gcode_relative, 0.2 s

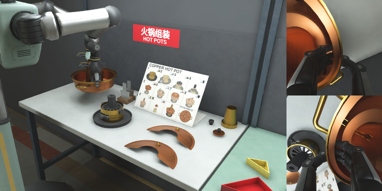R 464 -21 166, 0 2 -100, 40 92 2, 5, tips 0 -15 144, 23 10 146, 0 8 146, -23 10 146. L 565 221 162, 0 -2 -100, 39 92 -2, 5, tips 0 14 144, 23 -10 146, 0 -9 146, -23 -11 146. Base. Camera -246 -1364 748, 57 71 -40, 78 -62 1

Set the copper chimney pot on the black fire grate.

T1 G91 G1 X10.4 Y-37.6 Z16.9 A0.0 B0.0 C7.6 S0.0
T2 G91 G1 X-22.3 Y-27.9 Z16.9 A-0.1 B0.0 C7.2 S0.0
T2 M100 (index) 0.0 -0.3 -1.1
T2 M100 (middle) 0.0 -1.2 1.3
T2 M100 (ring) 0.0 1.1 -0.4
